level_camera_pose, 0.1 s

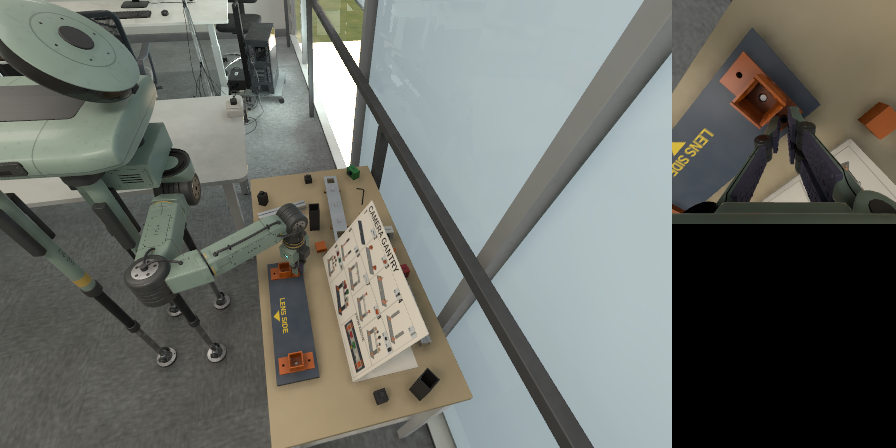R -97 901 577, 0 100 0, 54 0 84, 9. Base. Camera 939, 3 76 65, 100 -4 0
R476725394500600500554500584009 B500500500

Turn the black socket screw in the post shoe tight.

R476725394500600500560500580019
